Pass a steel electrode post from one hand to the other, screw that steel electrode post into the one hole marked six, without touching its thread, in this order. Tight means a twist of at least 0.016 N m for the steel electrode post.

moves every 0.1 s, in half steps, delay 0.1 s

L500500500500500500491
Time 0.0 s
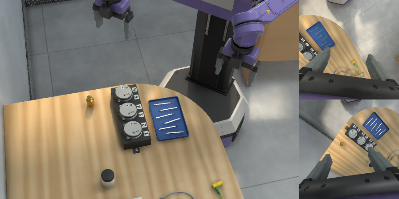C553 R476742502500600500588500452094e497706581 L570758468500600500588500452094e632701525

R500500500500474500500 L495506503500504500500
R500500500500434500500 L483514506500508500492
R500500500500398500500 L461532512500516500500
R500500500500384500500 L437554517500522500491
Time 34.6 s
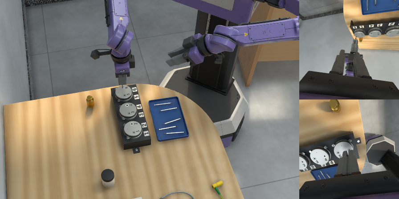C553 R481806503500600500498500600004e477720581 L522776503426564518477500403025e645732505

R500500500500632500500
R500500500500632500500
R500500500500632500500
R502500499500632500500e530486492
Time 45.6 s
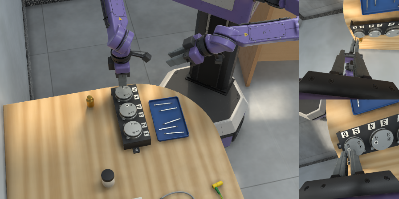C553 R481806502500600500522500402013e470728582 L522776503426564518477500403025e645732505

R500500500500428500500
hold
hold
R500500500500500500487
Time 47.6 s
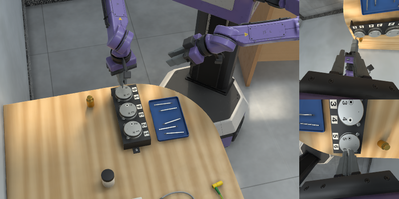C553 R481806503500600500406500467004e472725582 L522776503426564518477500403025e645732505

R500500500500632500500e513486498
R502500499500632500500
R502500499500632500500
R502500499500632500500
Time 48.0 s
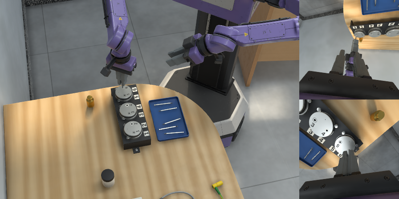C553 R481806503500600500412500548004e474723581 L522776503426564518477500403025e645732505

R502500499500632500500
R502500499500632500500e518486496
R502500499500632500500
R502500499500632500500
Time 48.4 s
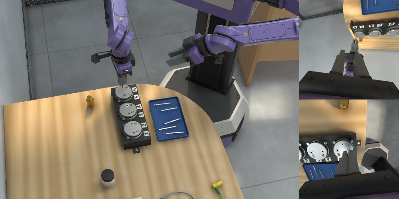C553 R481806503500600500487500599004e477721581 L522776503426564518477500403025e645732505

R502500499500632500500
R502500499500632500500
R502500499500632500500e523486493
R502500499500632500500
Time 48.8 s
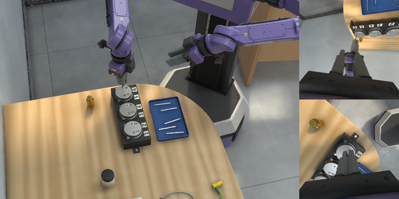C553 R481806503500600500565500576004e480719580 L522776503426564518477500403025e645732505

R502500499500632500500
R502500499500616500500
R500500500500572500500
hold
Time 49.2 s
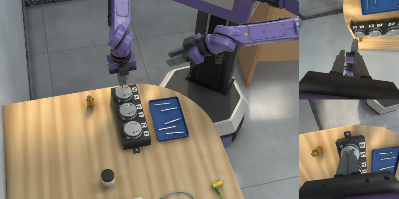C553 R481807503500600500600500508004e484716579 L522776503426564518477500403025e645732505

R500500500500506500500
hold
hold
R502500499500500500510
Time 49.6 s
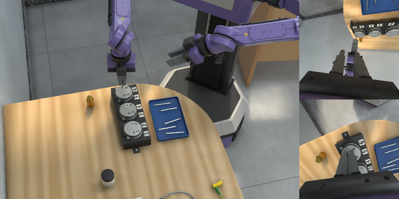C553 R481807503500600500600500501004e484716579 L522776503426564518477500403025e645732505

R502500499500500500509
hold
hold
R498500501500482500500
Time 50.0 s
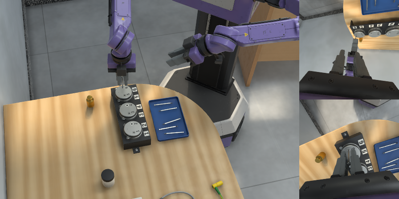C553 R481807502500600500600500501013e484716579 L522776503426564518477500403025e645732505

R498500501500440500500e492504502
R500500500500398500500
R500500500500374500500
R500500500500368500500
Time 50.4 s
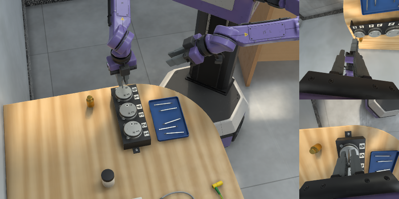C553 R481807502500600500591500542013e482717579 L522776503426564518477500403025e645732505

R500500500500368500500
R500500500500368500500
R500498500500368500500e487510504
R500500500500368500500
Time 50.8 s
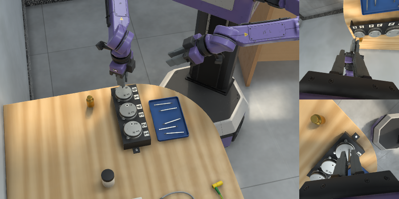C553 R481807502500600500530500596013e478720580 L522776503426564518477500403025e645732505

R500500500500368500500
R500500500500368500500
R498500501500368500500
R500500500500368500500
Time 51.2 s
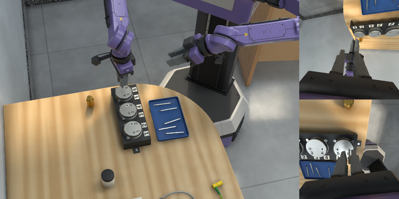C553 R481807502500600500449500586013e475722581 L522776503426564518477500403025e645732505

R500498500500368500500e491506504
R500500500500368500500
R500500500500368500500
R500502500499368498500
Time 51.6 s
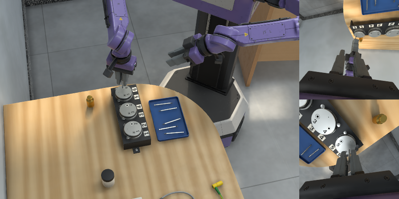C553 R481807502500600500400500509013e473725581 L522776503426564518477500403025e645732505

R500500500499368498500
R501500502500368500500
R501500502500368500500e496504502
R500500500500368500500
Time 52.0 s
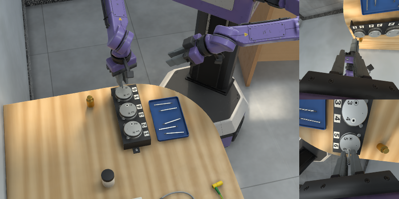C553 R481807502500600500420500440013e471726582 L522776503426564518477500403025e645732505

R500498500500368500500
R500498500500368500500
R500500500500368500500
R500500500500368500500
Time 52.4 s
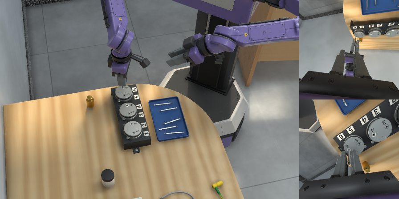C553 R481806503500600500491500400013e470727582 L522776503426564518477500403025e645732505

R500500500500368500500
R500500500500384500500
R500500500500428500500
R500500500500470500500
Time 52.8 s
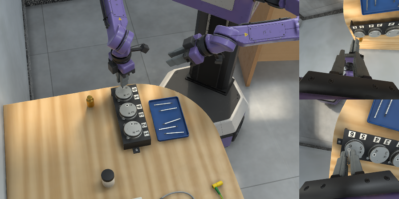C553 R481807502500600500563500423013e469729583 L522776503426564518477500403025e645732505

hold
R500500500500500500487
hold
hold
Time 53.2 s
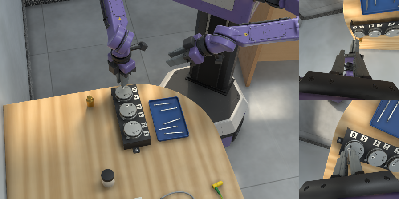C553 R481807503500600500568500427004e469729583 L522776503426564518477500403025e645732505

hold
R502500499500518500500e505492497
R500500500500560500500
R500500500500602500500
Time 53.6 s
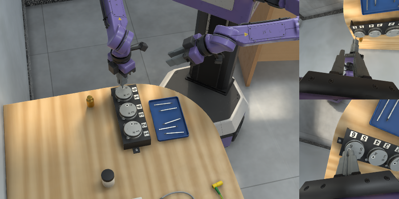C553 R481807503500600500563500423004e469729583 L522776503426564518477500403025e645732505

R500500500500624500500
R502500499500630500500
R502500499500632500500
R502500499499632498500e508492498
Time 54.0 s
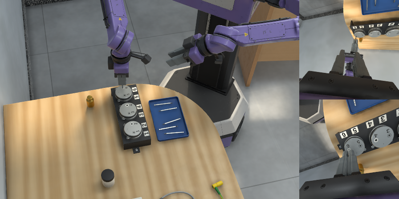C553 R481807503500600500492500400004e470728582 L522776503426564518477500403025e645732505

R502500499499632498500
R502500499500632500500
R502500499500632500500
R500500500500632500500
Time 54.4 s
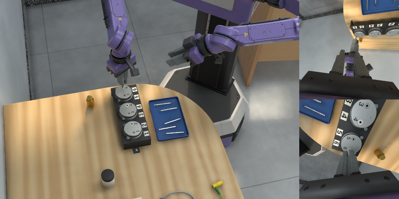C553 R481807503500600500415500448004e471726582 L522776503426564518477500403025e645732505

R500500500500632500500
R500500500500632500500e512488497
R502500499500632500500
R502500499500632500500
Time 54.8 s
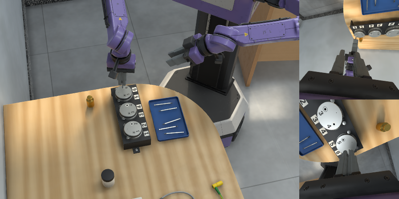C553 R481807503500600500402500518004e472725582 L522776503426564518477500403025e645732505

R502500499500632500500
R502500499500632500500
R502500499500632500500e515486495
R500500500500632500500
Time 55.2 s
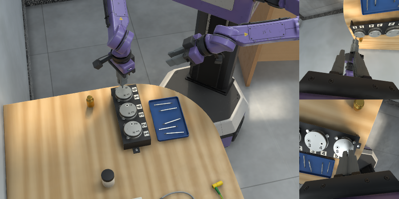C553 R481807503500600500448500585004e474723581 L522776503426564518477500403025e645732505

R500500500500632500500
R500500500500632500500
R502500499500634500500
R502500499499634498500e522486494
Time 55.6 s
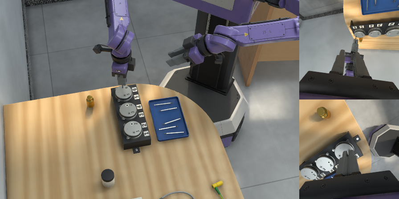C553 R481807503500600500529500596004e477721581 L522776503426564518477500403025e645732505

R502500499500632500500
R502500499500632500500
R500500500500632500500
R500500500499614498500
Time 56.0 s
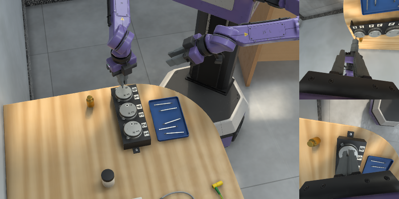C553 R481807503500600500591500542004e481718580 L522776503426564518477500403025e645732505

R500500500500572500500
hold
hold
hold
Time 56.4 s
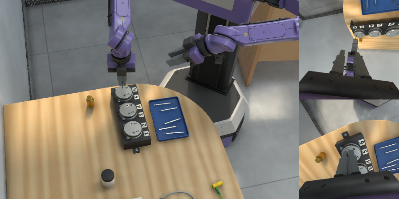C553 R481807503500600500600500502004e483717579 L522776503426564518477500403025e645732505

R500500500500500500510
R500500500500500500509
hold
hold
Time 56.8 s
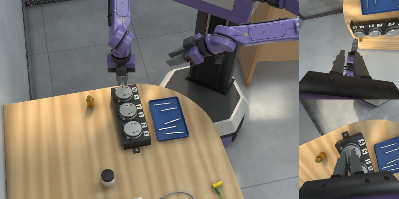C553 R481807502500600500600500501013e483717579 L522776503426564518477500403025e645732505

R500500500500496500500
R500500500500462500500
R500500500500418500500e488506503
R500500500500382500500
R501498502500370500500
